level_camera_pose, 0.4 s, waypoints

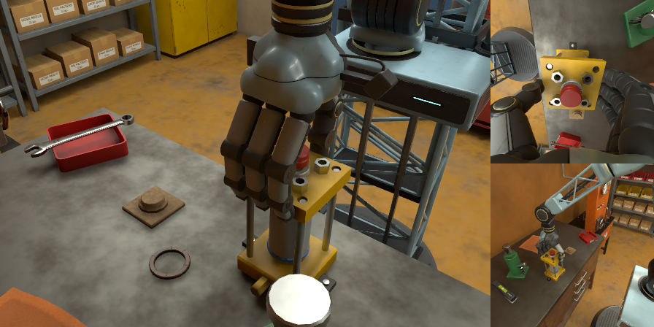R 58 326 444, 1 100 0, -63 1 -78, 97, tips 0 -62 176, 30 59 178, 0 58 178, -30 58 178. Base. Camera 1398, 0 58 81, 100 0 0
R514582361501600500437501422097t500500500i500500500m500500500r500500500 B500500500

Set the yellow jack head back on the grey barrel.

R514585361501600500437501422083t500540495i500478499m500477499r500479499
